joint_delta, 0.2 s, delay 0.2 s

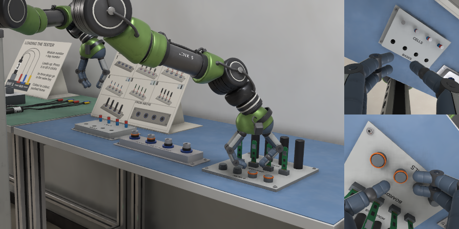R joints 20 -3 75 -27 -37 -139, 442 -381 34, 0 0 -100, -72 70 0, 32, tips 0 -25 130, 12 24 131, -12 24 131. L joints 21 3 91 40 -90 96, 486 300 167, -1 0 -100, 43 -90 -1, 26, tips 0 22 145, 12 -21 147, -12 -21 147. Torso joints 836. Base. Camera -533 -1002 388, 72 66 -20, 68 -73 2

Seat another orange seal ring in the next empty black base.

R504512462494523511499t500501500i500500500m500500500 L500500500500500500501t500500500i500500500m500500500 B500500500
